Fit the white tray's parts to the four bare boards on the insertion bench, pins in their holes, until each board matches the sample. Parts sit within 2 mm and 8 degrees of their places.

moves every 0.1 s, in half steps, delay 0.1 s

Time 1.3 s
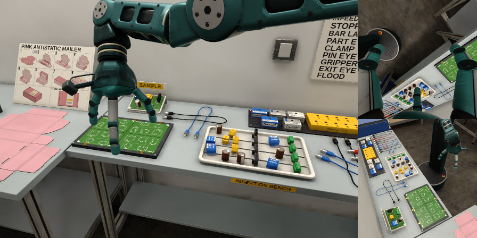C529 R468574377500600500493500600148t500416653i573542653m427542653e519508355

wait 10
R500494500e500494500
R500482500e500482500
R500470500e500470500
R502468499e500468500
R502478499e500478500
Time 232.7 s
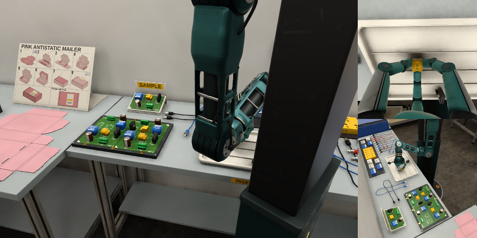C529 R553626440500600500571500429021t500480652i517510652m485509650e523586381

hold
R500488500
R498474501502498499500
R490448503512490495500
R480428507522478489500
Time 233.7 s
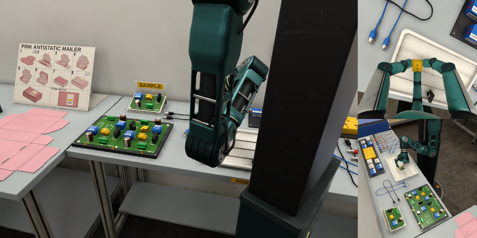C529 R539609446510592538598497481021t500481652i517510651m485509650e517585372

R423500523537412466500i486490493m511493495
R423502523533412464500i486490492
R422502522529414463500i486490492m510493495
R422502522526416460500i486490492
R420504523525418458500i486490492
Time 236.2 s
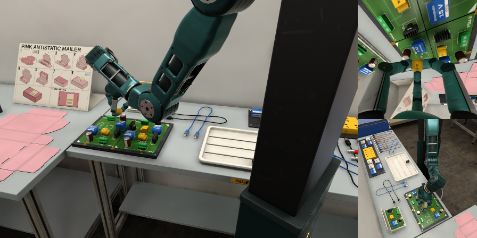C529 R438609468484597518414495448021t500481651i517510652m485509651e483569410

R448522507475452464500i487488492m510493495
R464538504477466473500i487488492m510493495
R482554500486482486500i487488492m510493495
R494558500495492497500i487488492m510493495
R502548499i487488492m510493494
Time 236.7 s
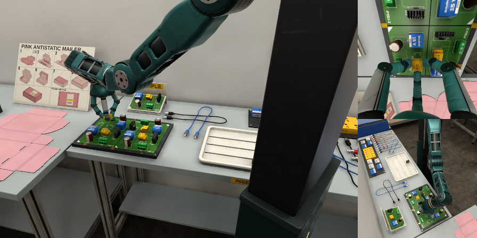C529 R430617469503600500431502428021t500481651i517510652m485509651e470556417

R502528499i487488492m510493494
R502512499t500510496i489489493m507495496
R500504500t500508497i491491495m504496498
Ri491491495m505496498
Ri491491495m505496498
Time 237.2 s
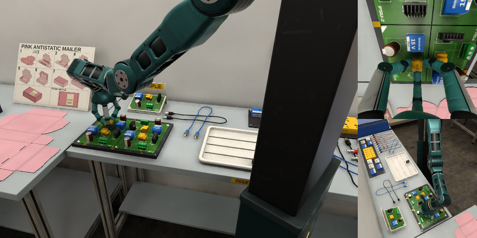C529 R430623469502600500431501427021t500480652i517510652m484509651e470556418

Ri491491494m505496497
R500502500i491491494m505496497
R500506500i491491494m505496497
R500508500i491491495m505496498
R500508500i491491495m505496498
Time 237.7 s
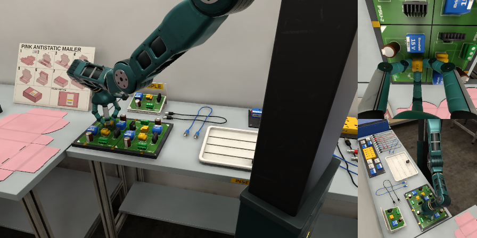C529 R430623469502600500431501427021t500480652i517510651m484509651e470556418

Ri491491495m505496498
R500502500i491490495m505496497
Ri491490495m505496497
Ri491490495m505496497
R500500500499500498500i491490494m505496497
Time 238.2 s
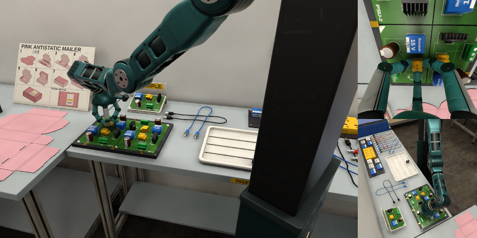C529 R430624469502600500431501427021t500480652i517510652m484509651e470556418

Ri491490495m505496498
Rt500509496i491490495m505496498
Rt500507497i494493496m503497498
R500502500t500502499i498497499m501499499
Rt500499500i501500500m499500500
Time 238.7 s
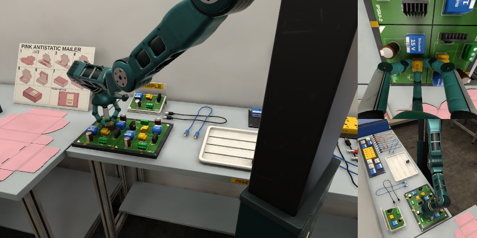C529 R430624469502600500431501427022t500480652i517510652m484509651e469555418

Rt500498500
Rt500498500i501501500m498501500
Rt500498500i502501500m498501500
R500498500t500497500i503502500m497502500
R500488500t500498500i502501500m498501500
R502474499t500502500i499500500m500500501
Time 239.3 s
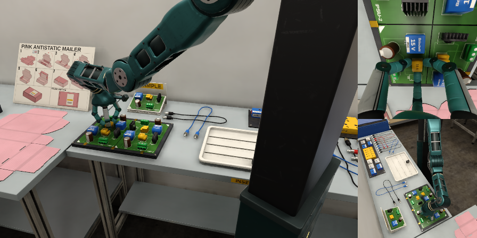C529 R430625469503600499431501427028t500477652i520511652m482511651e469555418

R504452499501498502500t500503499i496498499m502499500
R515436496t500501500i499499500m499500501
R540446485501498502500t500502500i497498499m502499500
R568466472501498502500t500506498i492496497m507496497
R597488457501496502500t500501500i499499500m501499500
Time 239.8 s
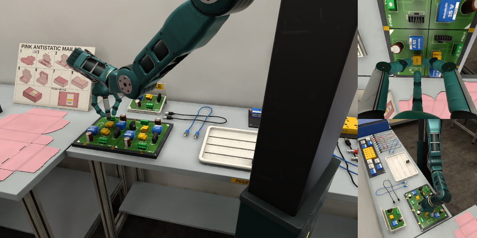C529 R435612467501600501432501426025t500479652i518510652m482511652e477565413

R618496450503496500500t500499501i502501501m498501501
R629502445503498500500i505503502
R631502444503500500500t500498501
R631502444501504502500
R631502444501506502500
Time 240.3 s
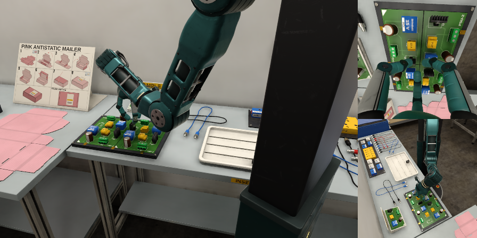C529 R462611456499600504434502425026t500479652i518510652m482511652e497579401

R631502444502510499500
R631502444500514497500
R631502444499520498500
R632502446497526497500
R634500444496536495500
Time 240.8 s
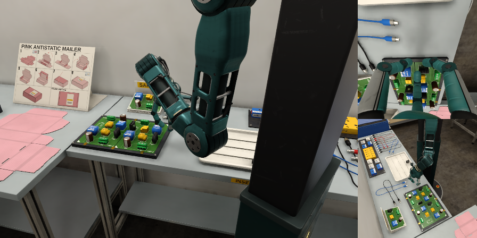C529 R495611442498600505426502432027t500478652i519511652m481511652e520586382

R632500443495544497500
R632502443496554498500
R634502441496560498500
R630502443496566498500
R628502444496568498500
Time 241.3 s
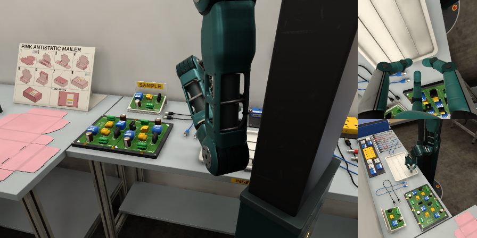C529 R529611427500600502406500467027t500478652i519511652m481511652e527584363

R622502443496566498500
R615504447497560497500
R590516458500546497500
R564530470500530497500
R534534484497516497500
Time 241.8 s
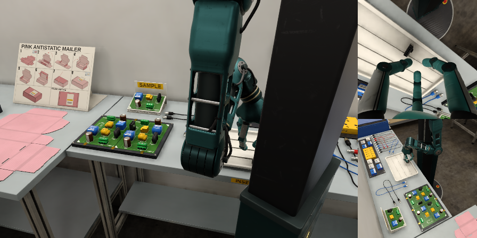C529 R558612414499600500402499519027t500478652i519511652m481511652e515584364

R515528493
R504516499500502497500
hold
hold
hold
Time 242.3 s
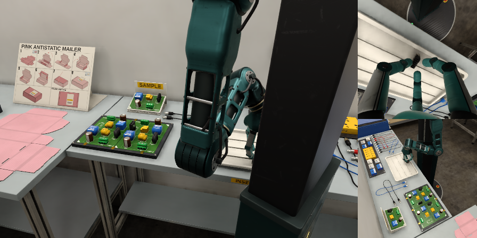C529 R562618412500600500404500526027t500478652i519511652m481511652e513584364

hold
R501504502
R500512503
R500524503
R500532500t500503500i498499500m502499500
R500526500t500505500i496498500m504498500
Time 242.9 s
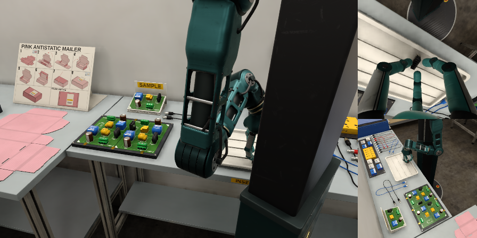C529 R562621412500600500403500526027t500478652i519511652m481511652e512583363

R500516500t500505500
R500508500t500505500i496498500m504498500
Rt500501500i499500500m501500500
Rt500504498i496497498m505497498
Rt500507496i491495495m509495495
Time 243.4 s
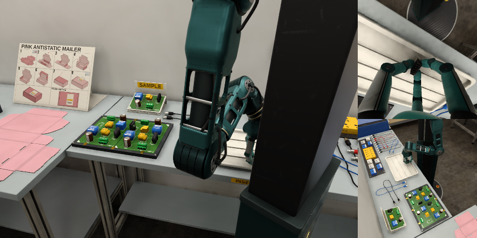C529 R563625412500600500403500526018t500483653i515509652m485509652e512583362

Rt500510495i489494494m511493494
Ri491495495m508495495
Rt500511495i493496497m506496497
Ri494496497m505497497
Ri495496497m504497498
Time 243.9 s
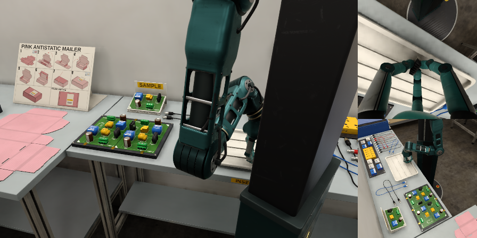C529 R563625412500600500403500526011t500483652i511506650m490506650e512583362

Ri495495497m504496498
R500498500i495495497m504496498
R500490500i495495497m504496498
R498474501i495495497m504495497
R498448513505502493500i496494497m504495497
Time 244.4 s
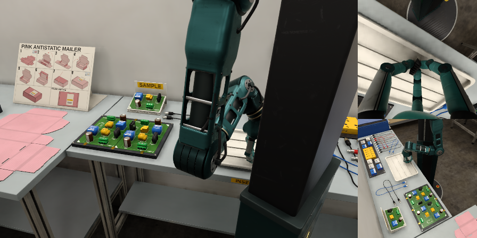C529 R562623412500600500403500526011t500483652i511506650m490506650e512583363

R495428528512506487500i496494497m503495497
R480430548523514483500i496494497m503495498
R462446564531520481500i496494497m503495498
R443470578542520485500i496493497m503495498
R426486586552518490500i497493498m503494498
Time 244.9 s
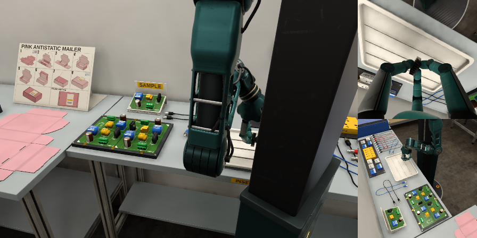C529 R559609421512598514407507535011t500483652i511506650m490506650e517584363

R411496586558516503500i497493498m502494498
R399500585560512515500i497493497m502494498
R390502578557512530500t500512494i497493497m502494498
R382502568549512542500i497493497m502494498
R379504555538512554500i498493497m501494498
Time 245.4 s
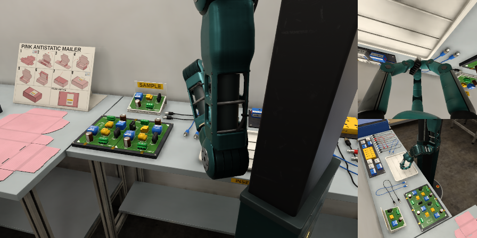C529 R536607444514582556413482547011t500483652i511506650m490506650e527583361

R377506547526514562500i498493497m501494498
R379508537514516566500i498493497m501494498
R383506529505518571500i498493498m501494498
R388508522494520573500i498492498m501494498
R395506518486522573500i498492498m500494499
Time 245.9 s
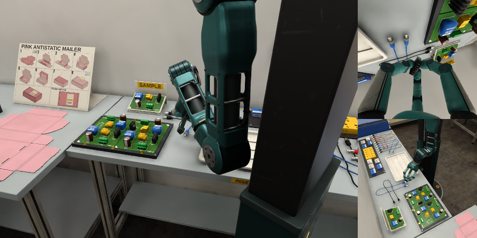C529 R502607456482566573448431551011t500484652i511506650m489506650e527585369

R401504516477526569500i498492498m500494499
R405500515470528567500i498492498m500494499
R408496512462530564500i498493498m501493499
R413494511454534557500i498493497m501493498
R417492513446538548500i498493497m501493498
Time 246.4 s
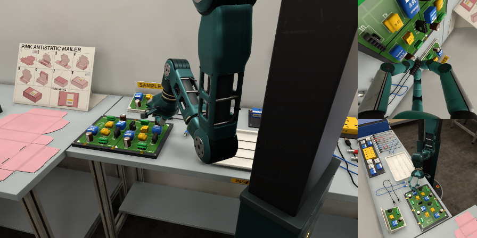C529 R479608459464566566500430571011t500484652i511506651m489506650e523586379

R419494513443542541500i498493497m500493498
R421496515438546532500i498493498m500494499
R422498516437552525500t500513494i498493498m500494499
R423498518436556517500i498493498m500493499
R425500519438560511500i498493498m501493498
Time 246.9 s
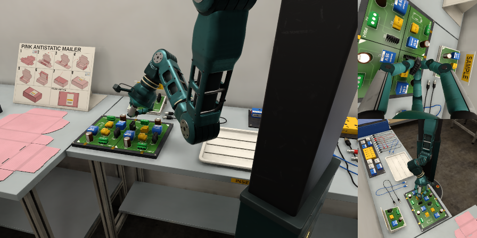C529 R458607461463582544548477584011t500484652i511506650m489506651e514583397

R423500521441566505500i498493498m501493498
R424500522448570500500i498493498m501493498
R424500525452572496500i498493498m500493499
R423502526458574494500i498493498m500493499
R423504526467576492500i498493498m500493498
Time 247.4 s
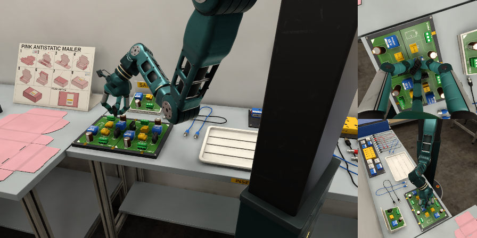C529 R439608466479596516589512545011t500484652i511506651m489506651e501576412

R424506528474574491500i498493498m501493498
R434518527481564490500i498493498m501493498
R448534523488552492500i498493498m500493499
R469552516495534494500i498493498m500493499
R485560510499518498500i498493497m500493498
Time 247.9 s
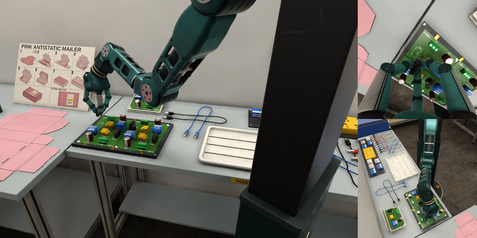C529 R421613471494600501598506483011t500484652i511506651m489506651e485566420

R497548505501508502500i498493498m501493498
R501530502i498493498m501493498
Ri498493498m500493498
Ri498492498m500493499
Ri498492498m500493499
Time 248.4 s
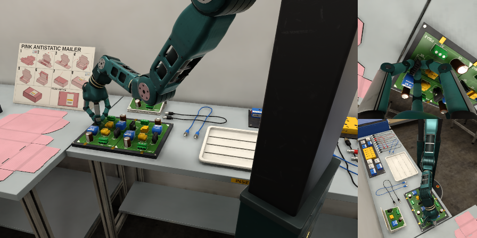C529 R420621472494600501597506477011t500484652i511506651m489506650e485566419

Ri498493498m500493499
R500502500i498493497m501493498
R500504500503500497500i498493497m501493498
R500506500503500495500i498493497m501493498
R499508498i498493498m500493498
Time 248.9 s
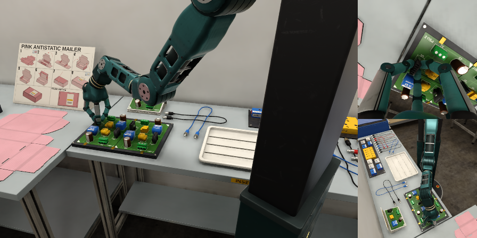C529 R420622472495600502597506477011t500484652i511506651m489506651e485566419

R498508501i498493498m500493498
Ri498493498m500493498
Ri498493498m500493499
Ri498493498m500493499
Ri498493498m501493499
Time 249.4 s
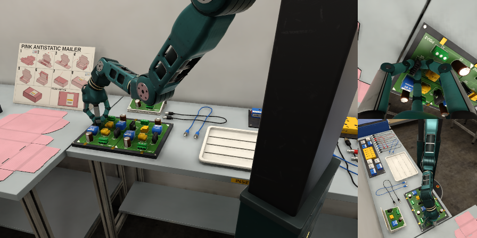C529 R420623472497600503597504478011t500484652i511506651m489506651e485566419

Ri498493498m501493498
Ri498493498m501493498
Rt500509495i498495498m501496498
R500502500t500503499i499498500m500498500
Rt500499500i501500500m499500500
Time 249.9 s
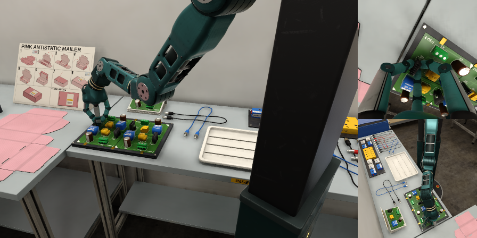C529 R420623472497600503597504477012t500483652i511506651m489506651e485566419

R500502500t500499500i501501500m499501500
Rt500499500i502501500m498501501
Rt500498499i503502500m497502500
R500500500t500497499i504502500m496502500
hold
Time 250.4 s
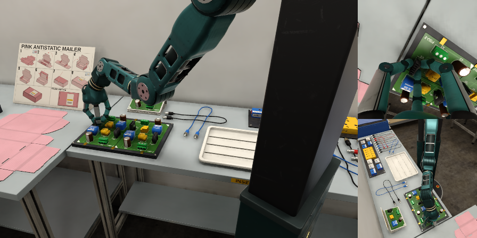C529 R420623472497600503597504478017t500480652i513508651m487507651e485566419

R500496500t500499500m497502501
R500488500i502501501m497502501
R502474499t500497500i505503501m494503501
R509450498500502500500t500491500i510506501m490506501
R520426496500504500500t500486500i514508501m486508501
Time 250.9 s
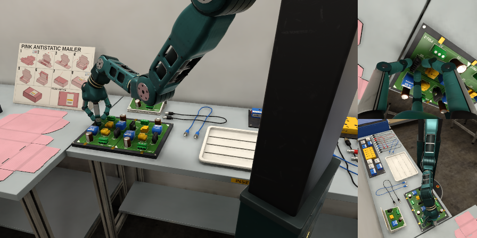C529 R420618472496600503597504477031t500475652i520511652m480512652e485567419

R549412493499506498500t500483501i516509501m484509501
R579414485497510497500
R608428479496514495500t500493500i507504500
R625448478496518495500
R618476478496518495500
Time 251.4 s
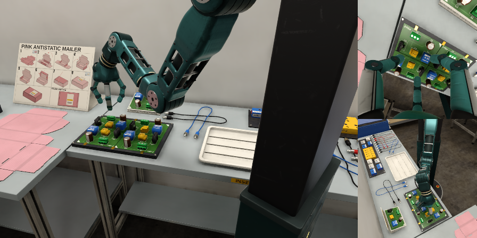C529 R438600469498600503595503469065t500459653i535520653m465520653e492571417

R597496481496514495500
R563512488496510495500
R532518494
R512514498
hold
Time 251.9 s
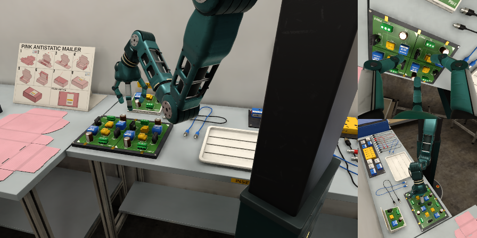C529 R456600466500600501592501460066t500458652i536521652m464521653e502577411

hold
hold
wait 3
R495490497500498500500
R487482488500490500500
R468484469500472500500
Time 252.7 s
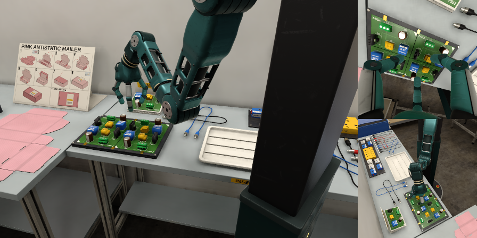C529 R456599465500600501592500461066t500458652i536521652m464521653e502577411

R448494447500454500500
R425498424500436500500
R411500410498424501500
R406500404497418500500
R406502404499418498500
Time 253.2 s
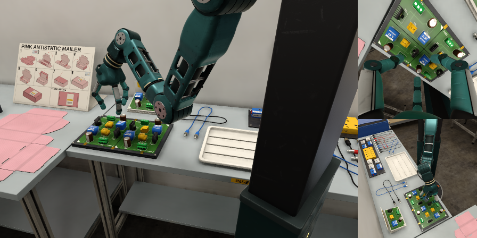C529 R441597451500600501600500504066t500458652i536521652m464521653e496576410

R418502415498428501500
R435504432498442501500
R458510457498464501500
R479514478498482501500
R494512492498494501500
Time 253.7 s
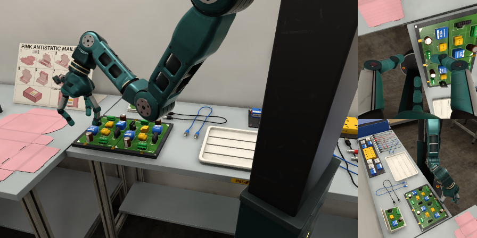C529 R423599431500600501582499557066t500458652i536521652m464521653e485572407

hold
hold
hold
hold
hold
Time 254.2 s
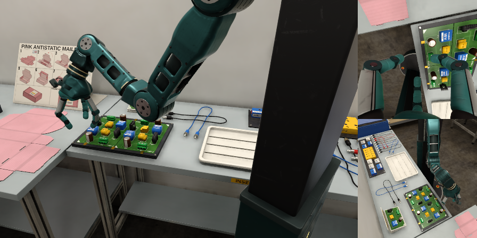C529 R422600430500600500581500559066t500458652i536521652m464521653e484572407

hold
hold
hold
hold
hold
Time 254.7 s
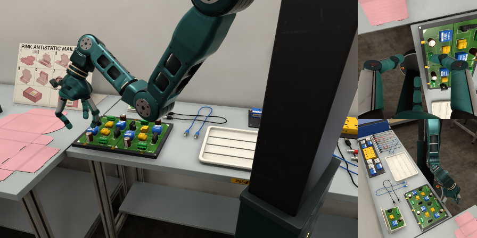C529 R422600430500600500581500559066t500458652i536521652m464521653e484572407

done
